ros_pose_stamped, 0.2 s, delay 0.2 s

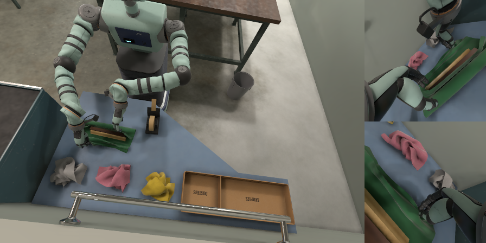R 736 -123 21, -14 0 -99, 99 0 -14, 0, tips 13 38 102, 19 45 104, 4 47 104. L 636 26 72, 0 0 -100, -100 0 0, 40, tips 13 -13 105, 18 -66 106, 3 -66 106. Base. Camera 961 297 875, -44 5 -90, -12 99 11
right_pose: {position: {x: 0.7364, y: -0.1233, z: 0.0206}, orientation: {x: -0.704, y: -0.707, z: 0.049, w: 0.048}}
right_gripper: {position: 0.0000}
right_thumb: {thumb_x: 0.0125, thumb_y: 0.0383, thumb_z: 0.1017}
right_index: {index_x: 0.0194, index_y: 0.0454, index_z: 0.1043}
right_middle: {middle_x: 0.0036, middle_y: 0.0466, middle_z: 0.1036}
left_pose: {position: {x: 0.6361, y: 0.0256, z: 0.0716}, orientation: {x: -0.706, y: 0.708, z: -0.002, w: 0.001}}
left_gripper: {position: 0.0401}
left_thumb: {thumb_x: 0.0126, thumb_y: -0.0130, thumb_z: 0.1046}
left_index: {index_x: 0.0177, index_y: -0.0657, index_z: 0.1058}
left_middle: {middle_x: 0.0030, middle_y: -0.0658, middle_z: 0.1057}
base: {forward: 0.0000, left: 0.0000, turn_left: 0.000}

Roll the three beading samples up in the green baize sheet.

right_pose: {position: {x: 0.7376, y: -0.1233, z: 0.0216}, orientation: {x: -0.704, y: -0.707, z: 0.044, w: 0.045}}
right_thumb: {thumb_x: 0.0138, thumb_y: 0.0409, thumb_z: 0.1009}
right_index: {index_x: 0.0170, index_y: 0.0419, index_z: 0.1030}
right_middle: {middle_x: 0.0034, middle_y: 0.0463, middle_z: 0.1037}
left_pose: {position: {x: 0.6360, y: 0.0256, z: 0.0717}, orientation: {x: -0.706, y: 0.708, z: -0.002, w: 0.002}}
left_gripper: {position: 0.0404}
left_thumb: {thumb_x: 0.0127, thumb_y: -0.0127, thumb_z: 0.1046}
left_index: {index_x: 0.0177, index_y: -0.0659, index_z: 0.1058}
left_middle: {middle_x: 0.0031, middle_y: -0.0658, middle_z: 0.1057}
